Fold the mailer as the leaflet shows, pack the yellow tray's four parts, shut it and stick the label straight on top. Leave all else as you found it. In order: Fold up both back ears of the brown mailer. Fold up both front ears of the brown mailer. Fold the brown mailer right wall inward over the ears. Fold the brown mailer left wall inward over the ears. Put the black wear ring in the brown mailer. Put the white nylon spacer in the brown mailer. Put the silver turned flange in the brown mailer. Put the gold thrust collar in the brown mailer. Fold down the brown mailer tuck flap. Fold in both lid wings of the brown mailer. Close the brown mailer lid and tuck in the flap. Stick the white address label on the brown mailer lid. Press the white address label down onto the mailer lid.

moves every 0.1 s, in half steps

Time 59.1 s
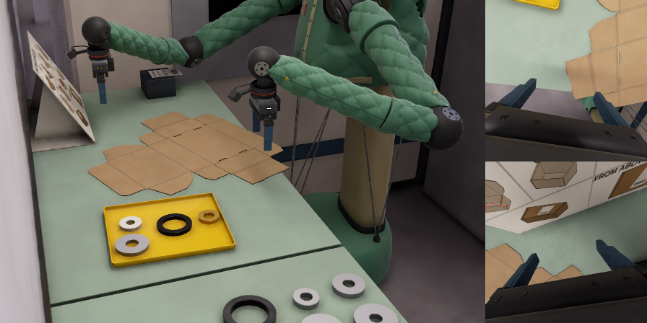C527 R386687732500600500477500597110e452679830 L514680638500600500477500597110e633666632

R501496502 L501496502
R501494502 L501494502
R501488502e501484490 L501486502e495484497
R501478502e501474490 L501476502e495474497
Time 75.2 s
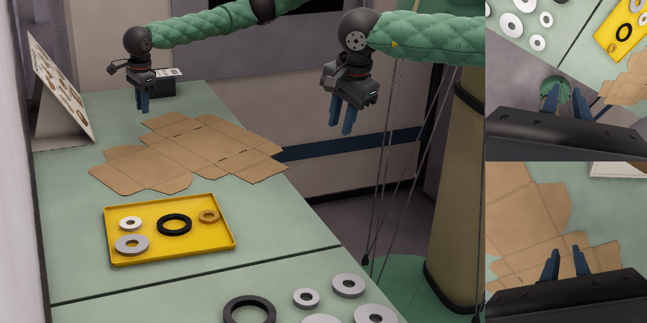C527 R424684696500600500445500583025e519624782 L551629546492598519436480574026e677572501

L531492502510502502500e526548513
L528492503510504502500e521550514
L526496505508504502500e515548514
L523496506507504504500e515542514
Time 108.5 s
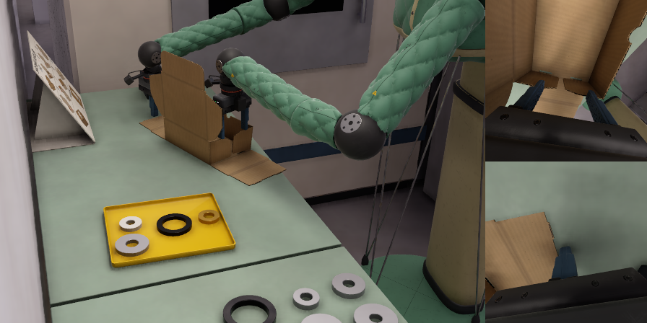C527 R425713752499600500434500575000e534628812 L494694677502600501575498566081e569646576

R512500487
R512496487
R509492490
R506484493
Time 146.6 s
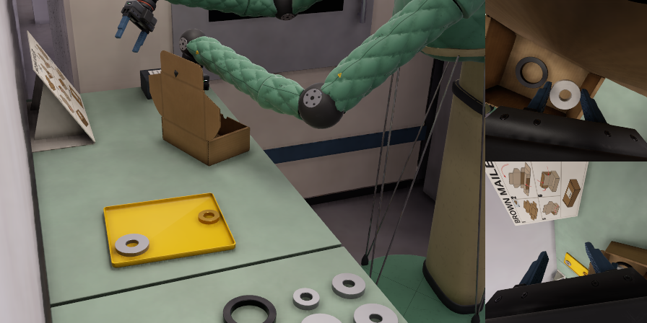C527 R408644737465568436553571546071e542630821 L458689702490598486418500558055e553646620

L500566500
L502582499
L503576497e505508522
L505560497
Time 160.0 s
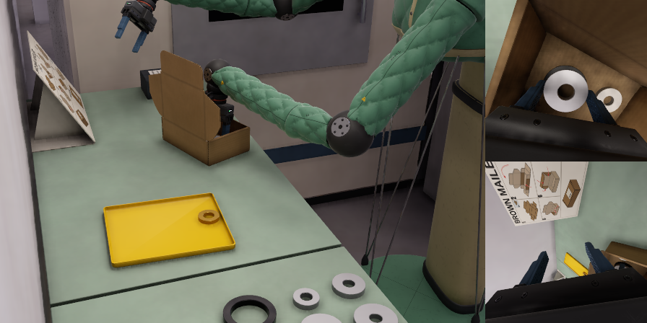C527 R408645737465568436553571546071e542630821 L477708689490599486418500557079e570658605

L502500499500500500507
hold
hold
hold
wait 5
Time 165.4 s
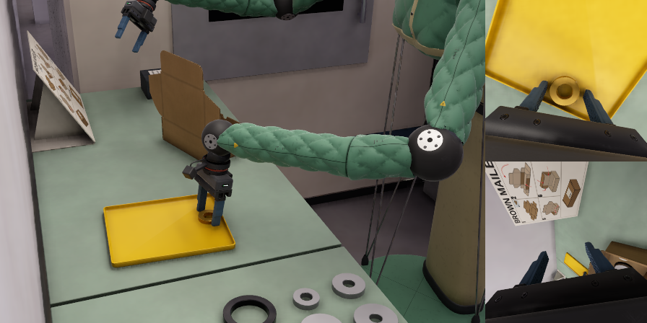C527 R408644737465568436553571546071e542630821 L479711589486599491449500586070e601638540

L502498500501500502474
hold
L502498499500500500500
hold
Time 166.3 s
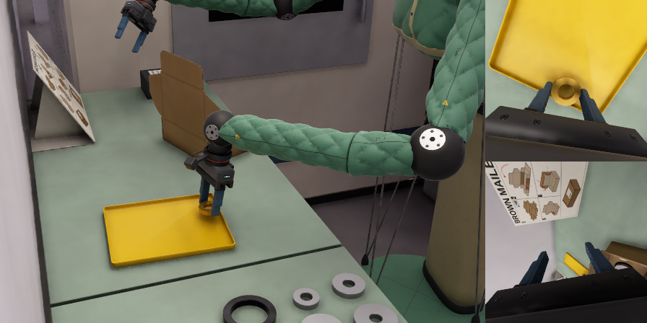C527 R408645737465568436553571546071e542630821 L480704591485598491448500586053e601637539

L531434549500494500500
L541438566500494500500
L546442578500492500500e486508515
L549446583500490500500e482512520
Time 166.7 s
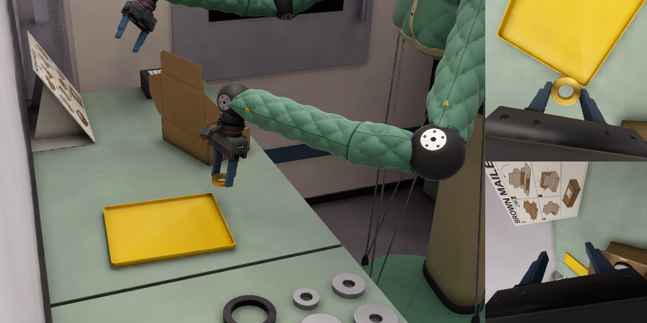C527 R408644737465568436553571546071e542630821 L488691606485598490444500583053e601637539

L550450585500492500500e483516527
L556462587500492498500e484522531
L561472586500492498500
L566484587500490500500
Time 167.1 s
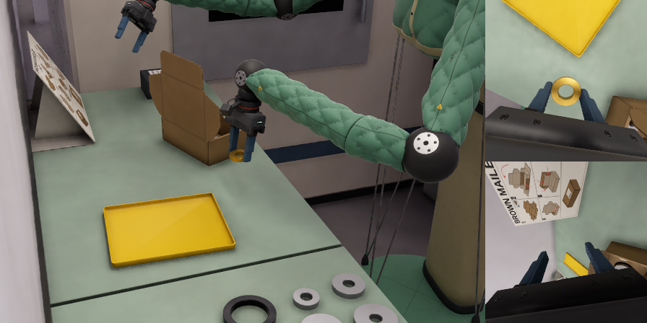C527 R408645737465568436553571546071e542630821 L500684624486598489438500579053e600641543

L566492589500490500500
L554496588500492500500
L537498590500492500500
L514498599500492500500e454534573
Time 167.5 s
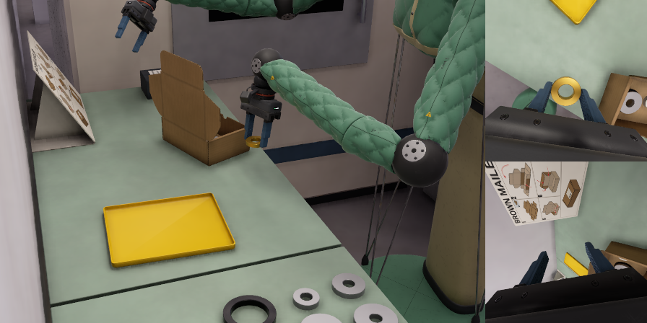C527 R408644737465568436553571546071e542630821 L510684644487598488433500575053e598650554

L489498600500492500500e441530584
L470496600500492498500e434526595
L461498597502492500500e436520597
L451496593501490502500e434512597
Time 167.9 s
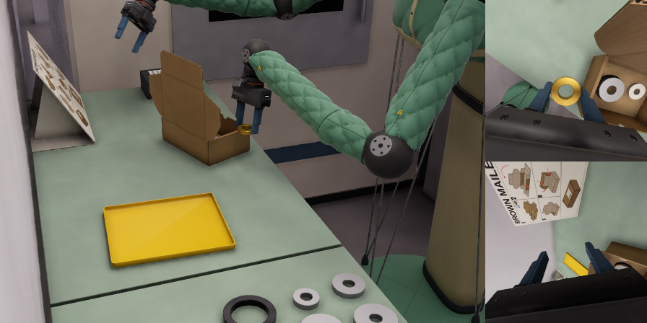C527 R408645737465568436553571546071e542630821 L502684666488598488429500570053e586655572

L445498593502490500500e431508600
L444498591500492500500
L442496588500492502500
L442496588501492502500
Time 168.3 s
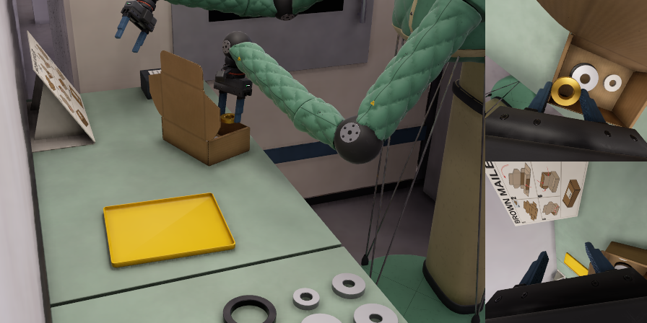C527 R408645737465568436553571546071e542630821 L489685686489598486424501565053e573657593

L442498588501492502500e442484599
L442498588501492502500e441478600
L442500588501492502500e447476602
L441512586502492500500e452476607
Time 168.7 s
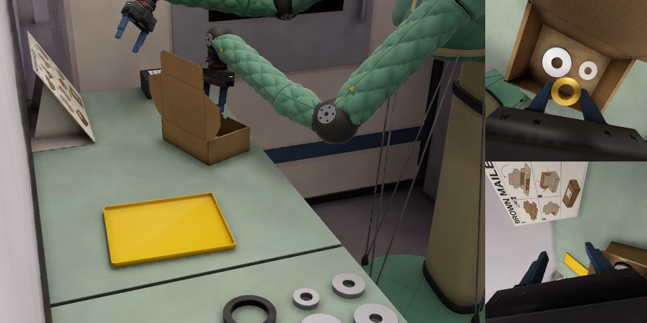C527 R408645737465568436553571546071e542630821 L476686705490599486420500560053e562654613

L446518575500492500500e459474597
L465512547
hold
L501496496
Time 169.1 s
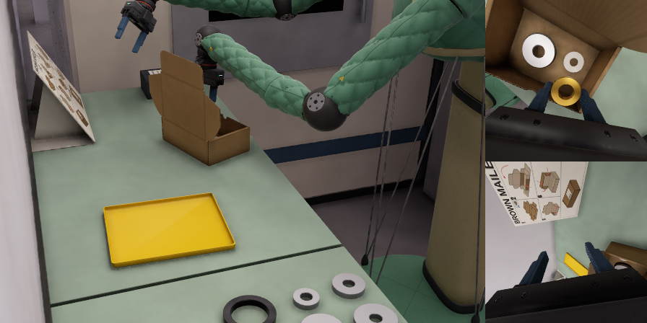C527 R408645737465568436553571546071e542630821 L469689713490598486418500558053e557651625

hold
hold
hold
L502530499
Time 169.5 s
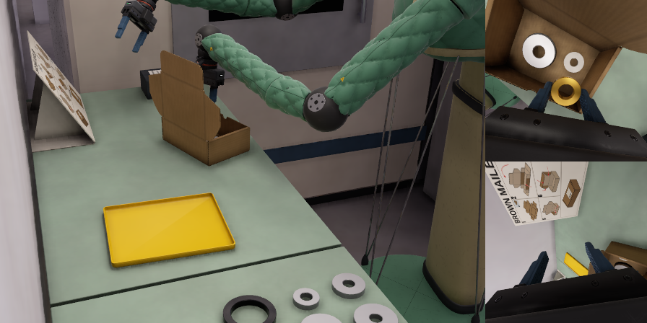C527 R408644737465568436553571546071e542630821 L469689713490599486418500558053e557651625

L503566497
L503584495
L503574495e509510515
L503558495e505504514
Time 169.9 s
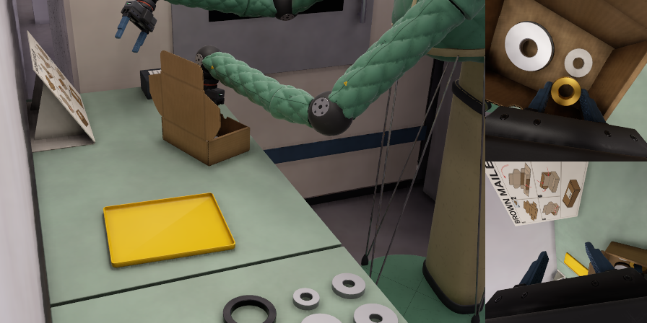C527 R408645737465568436553571546071e542630821 L469706713490598486418500558053e560654627

L503536497e500500515
L502518500
L502512499500500500510
L502506499500500500507
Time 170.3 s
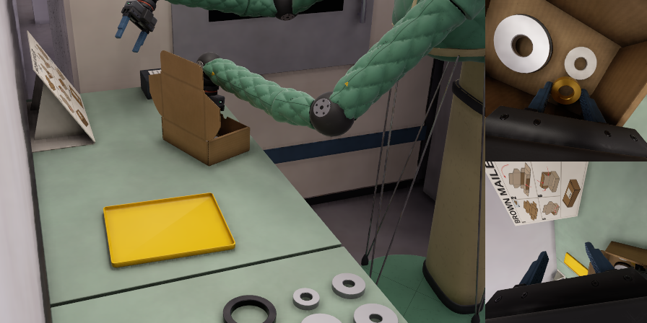C527 R408644737465568436553571546071e542630821 L469710713490598486418500558053e561655627

hold
hold
L502498499
hold
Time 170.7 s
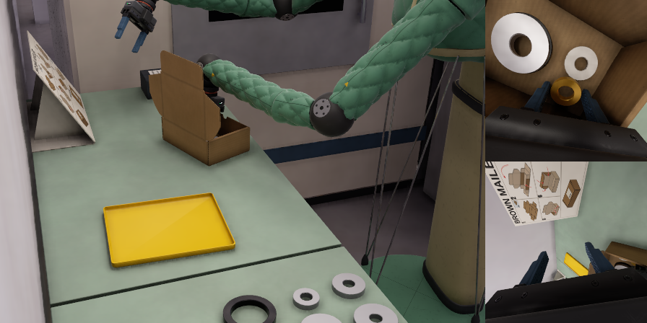C527 R408645737465568436553571546071e542630821 L469711713490598486418500558060e561655627

hold
hold
hold
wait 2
L503496497
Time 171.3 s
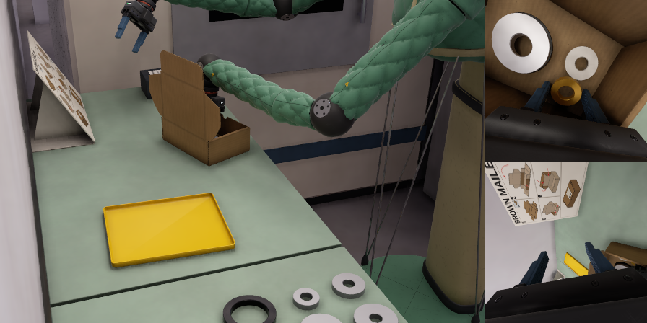C527 R408645737465568436553571546071e542630821 L469711713490598486418500558060e562655627

L503494497
hold
hold
hold
Re491508479
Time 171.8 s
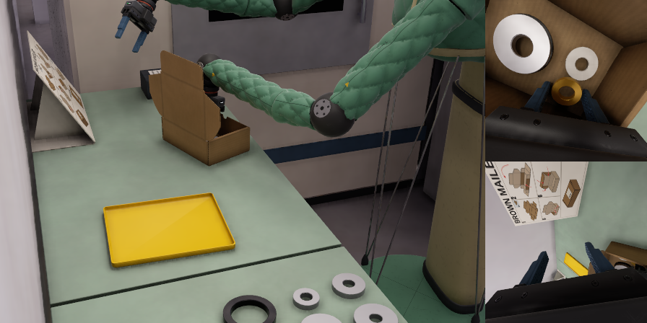C527 R408644737465568436553571546071e542630821 L470711713490598486418500558060e562655627

Re494528459
R503496497e495544441
Re497548433
Re496546429
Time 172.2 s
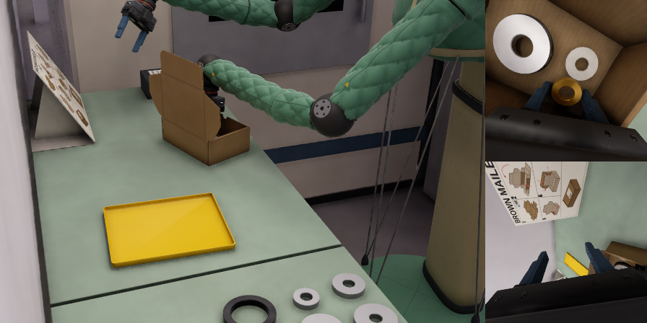C527 R408644737465568436553571546071e543638813 L470711712490598486418500558060e562655627

Re494542426
Re494538426
Re493534424
Re491530421
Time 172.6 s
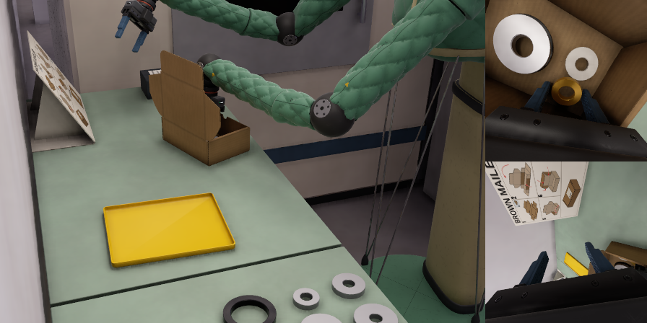C527 R408644737465568436553571546071e544647799 L470711713490598486418500558060e562655627

Re490526419
Re489520423
Re489510448
hold
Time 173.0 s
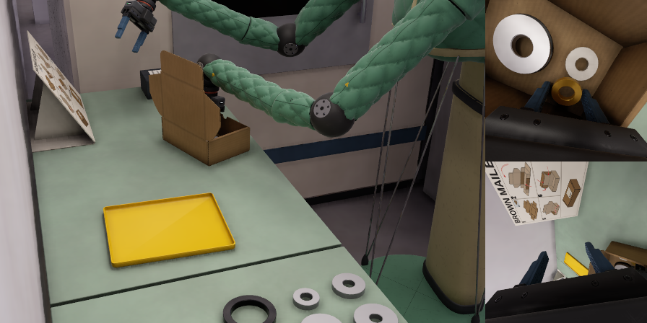C527 R408645737465568436553571546071e545653786 L470711712490598486418500558060e562655627

hold
R502496500
hold
hold
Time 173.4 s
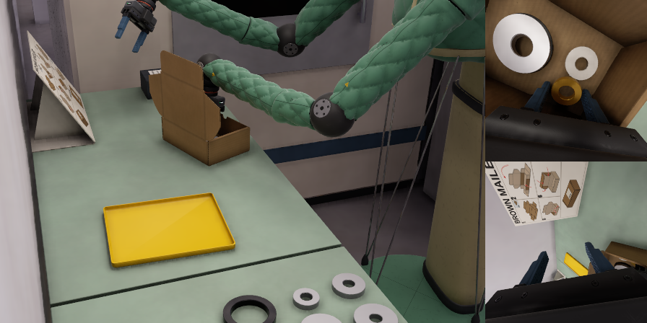C527 R408645737465568436553571546071e545653786 L470711713490598486418500558060e562655627

L501464496
L501420496
L503394497501498502500e475476494
L508396494501496502504e476476490
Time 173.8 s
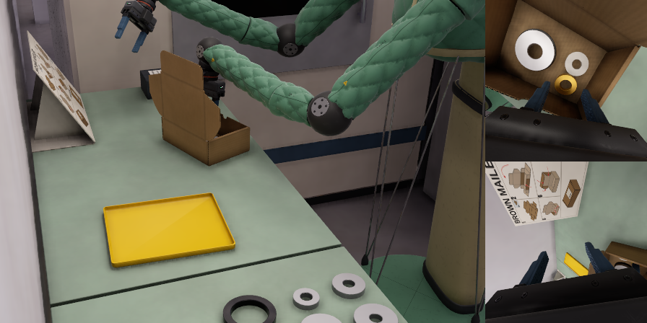C527 R408645737465568436553571546071e545653786 L470695712489598486418499557060e560653625

L519408476504492509500
L532432457506486518510
L546454435508478525500
L556466419510472532506
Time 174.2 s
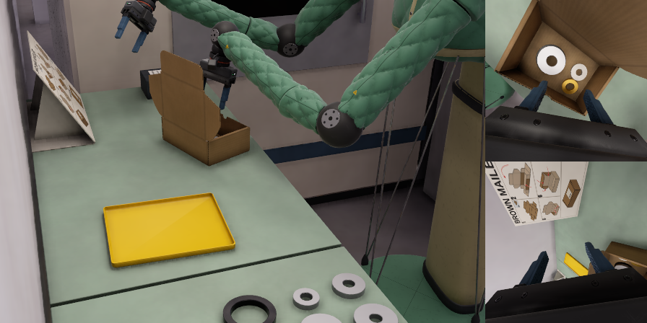C527 R408645737465568436553571546071e545653786 L477681702476596489413484546076e565656613

L561478415512470534500e575538410
R504496499 L564480411511470536506e582534407
R522494479 L562480413511470538500e586530415
R548494448 L559480414511470536505e590526422
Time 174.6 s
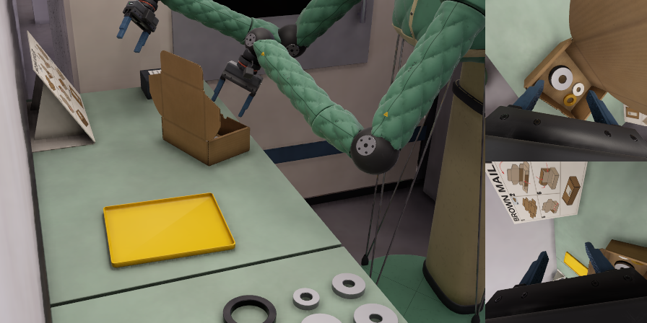C527 R411644734465568436553571546071e546654785 L490677684453588489413457524087e583664593

R564492430 L550476412511470536500e587520427
R569490423 L539472405511468538506e584514429
R567492424 L521468402511468538500e574506436
R566494426 L503462400511468538506e564500442
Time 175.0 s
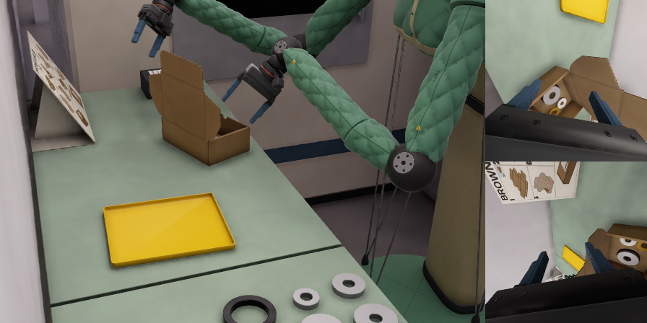C527 R425643718465568436553571546071e553661781 L496670664434574484425433500099e602667578

R562494429 L489460400511470538500e554496450
R559496433500500498500 L481462404509472535500e544494456
R551496437 L471470418508478527500e527492468
R546500442500500500500 L463478435506486518500e506488477
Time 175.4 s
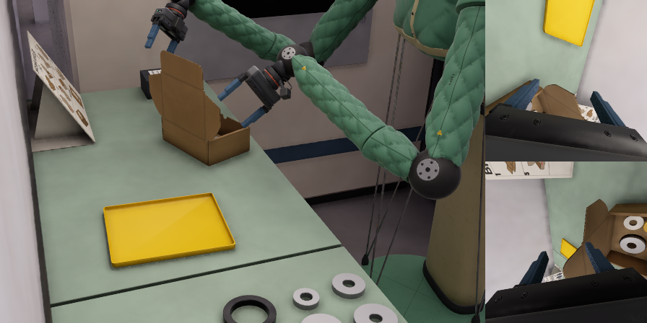C527 R437643704465569436554570546071e559667775 L491664646423559475443419483099e612666568

R543504447 L454488447502492509500e490486483
R541502446 L447494455e478484488
R541504446 L444496461e471484491
R538502450 L447498466e471484491
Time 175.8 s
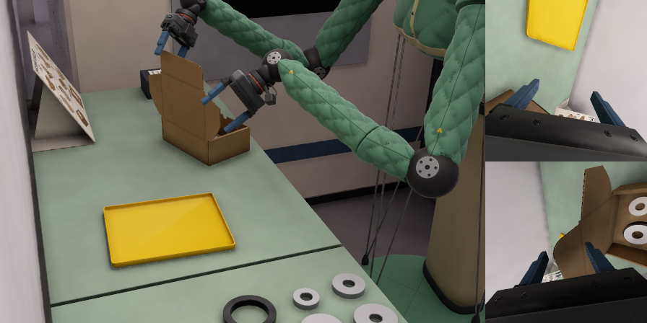C527 R445644693465569436554570546071e564670770 L480663636423558474445418482099e610663565

R528500464 L463496474e479488495
R514496485 L487496488e488494499
R506498500
hold
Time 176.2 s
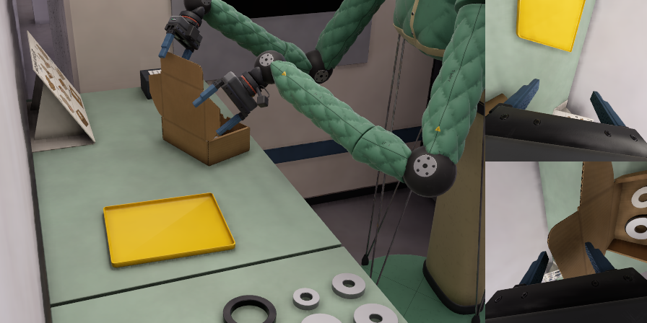C527 R448644689465569436554570546071e566672768 L476663633423558474445418482099e608662563

hold
hold
R501498502 L501498502
R501498504 L503498505
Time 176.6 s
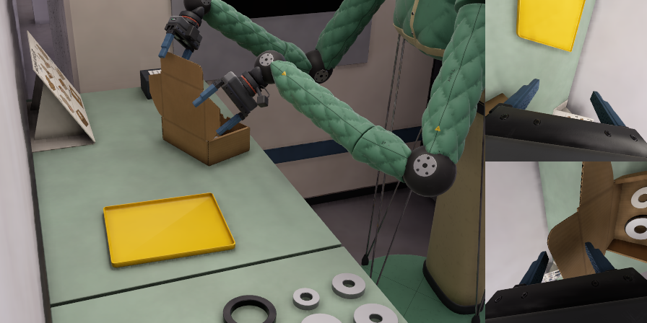C527 R448644689465569436554570546071e566672768 L476663633423558474445418482099e608662564

hold
hold
hold
R496504499500500500477
R492508498500500502467
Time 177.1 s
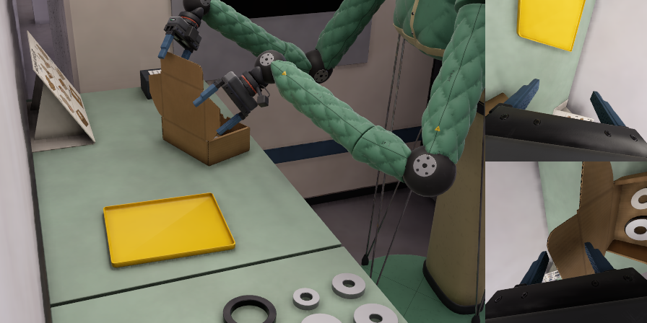C527 R447645689465569436554570546059e566672768 L476663634423558474445418482099e607662564

R498504501494500507500
R508498508489500512483
R522496518485502519500
R530500526482502522490
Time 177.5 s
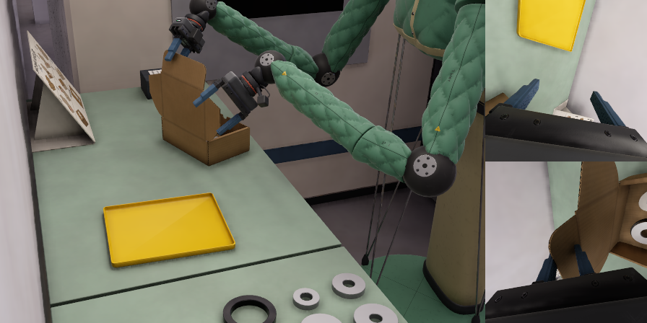C527 R449645692458559431546579540025e572675769 L476663634423558474445418482099e607662564

R536502530479500526500
R538506530477500527490
R539514533477500527500
R538518530476500529505
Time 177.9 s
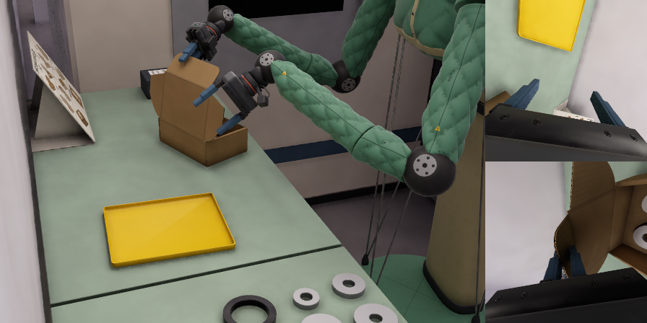C527 R457647699449538423530592526015e591682773 L476663634423558474445418482099e607662564

R533524525476500529500
R526534519477500525513
R519544515482500520500e560514484
R514546510485500517509e544510482
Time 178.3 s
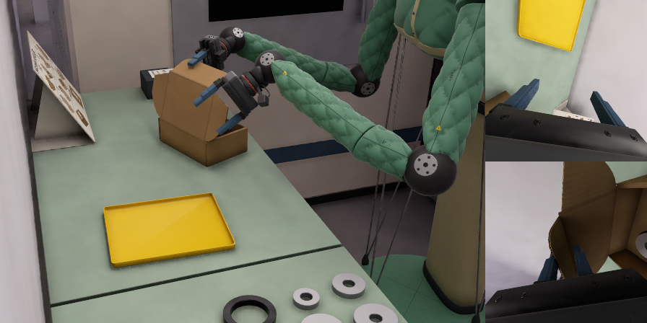C527 R462655703444517419514598512038e608686773 L476663634423557474446418482099e607662564

R507544504
R504540501497500503510 L500498500
R500532498
R499530498500500500505
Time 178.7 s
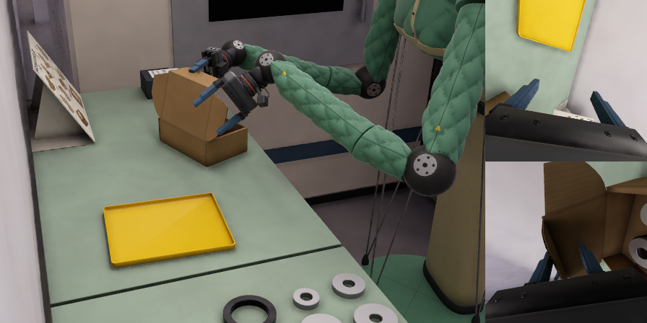C527 R462662703444513418510599509055e613687772 L476663634423558474445418482099e607662564

R499526498
R499518498
R500510498
hold
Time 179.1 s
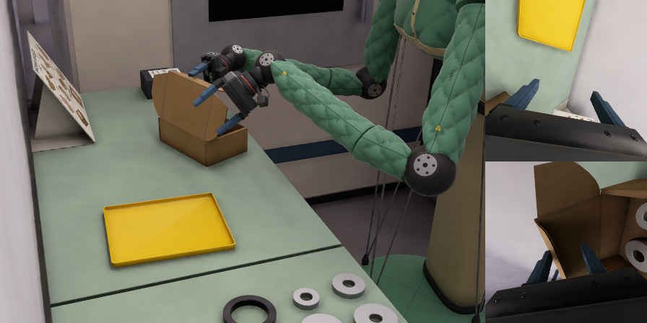C527 R462665703444513418510599509055e614687771 L476663634423558474445418482099e607662564

hold
hold
R492484492509498490505
R480466480518496480515
